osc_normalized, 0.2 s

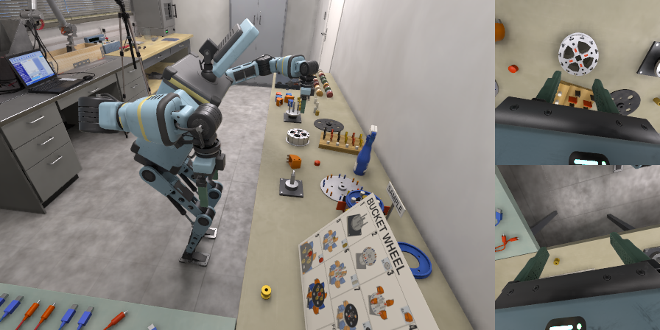R 274 -577 240, 0 0 -100, 0 100 0, 110. L 587 200 199, 1 0 -100, 7 100 0, 57. Base. Camera 434 -1120 708, -8 82 -57, 99 12 3

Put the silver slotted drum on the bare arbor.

[0.000, 0.000, 0.000, 0.000, 0.000, 0.000, -1.00, 0.005, 0.001, -0.135, 0.000, 0.000, 0.000, -0.03, 0.000, 0.000, 0.000]
